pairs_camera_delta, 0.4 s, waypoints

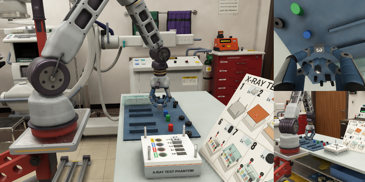R 117 60 1101, 5 92 38, -97 -3 22, 23, tips 18 -19 147, 18 19 147, -18 7 143, -18 -5 143. Base. Camera 405, -3 -96 -26

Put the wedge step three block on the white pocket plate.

position x=+12 y=-14 z=-92 rotation rx=-0.2 ry=+31.3 rz=+9.3 grip=-15 thumb thumb_x=+0 thumb_y=+13 thumb_z=-5 index index_x=+0 index_y=-19 index_z=-7 middle middle_x=+0 middle_y=-7 middle_z=-3 ring ring_x=+0 ring_y=+7 ring_z=-3 | base forward=+0 left=+0 turn_left=+0.0
